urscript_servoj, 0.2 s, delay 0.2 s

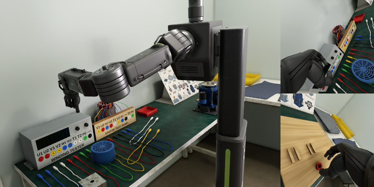R joints -49 85 -58 71 135 32 40, -12 -708 54, 0 0 -100, 18 -98 0, 35, tips 13 16 104, 20 63 105, 5 64 105, -8 34 56, -18 33 50. L joints 45 72 -52 102 88 -51 -19, 503 321 267, 0 0 -100, -76 65 0, 10, tips 14 -23 90, 15 -56 92, 6 -36 63, -9 -34 55, -18 -33 50. Torso joints 816. Base. Camera -230 1015 627, 48 -83 -29, -88 -48 -8
servoj([-0.8636, 1.4861, -1.0060, 1.2477, 2.3647, 0.5559, 0.6998]) # right
rq_move(144) # right
set_thumb([0.013, 0.016, 0.104]) # right
set_index([0.020, 0.063, 0.105]) # right
set_middle([0.005, 0.064, 0.105]) # right
set_ring([-0.008, 0.034, 0.056]) # right
set_little([-0.018, 0.033, 0.050]) # right
servoj([0.7784, 1.2626, -0.9074, 1.7855, 1.5353, -0.8977, -0.3366]) # left
rq_move(222) # left
set_thumb([0.014, -0.023, 0.090]) # left
set_index([0.015, -0.056, 0.092]) # left
set_middle([0.006, -0.036, 0.063]) # left
set_ring([-0.009, -0.034, 0.055]) # left
set_little([-0.018, -0.033, 0.050]) # left
set_torso([0.816])
set_base([0.000, 0.000, 0.0000])

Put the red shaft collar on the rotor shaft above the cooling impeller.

servoj([-0.7757, 1.3576, -0.9707, 1.1094, 2.3543, 0.4731, 0.6012]) # right
set_thumb([0.013, 0.015, 0.104]) # right
set_little([-0.018, 0.032, 0.050]) # right
set_middle([0.005, -0.036, 0.062]) # left
